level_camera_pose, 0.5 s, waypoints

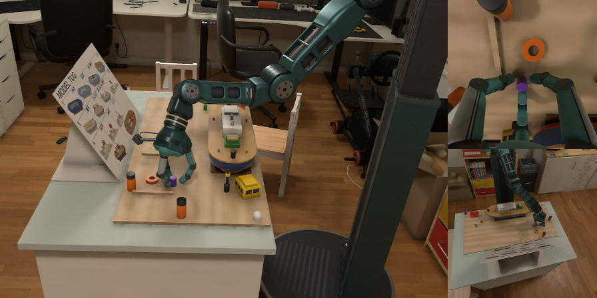R -101 684 991, 0 100 0, 47 0 89, 33, tips 0 -25 152, 21 12 152, -21 12 152. Base. Camera 716, 3 51 86, 100 -6 0
R475671498500600500547500589033t500500500i500500500m500500500 B500500500

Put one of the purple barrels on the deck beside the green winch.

R475671498500600500547500589014t500509500i493496500m508496500
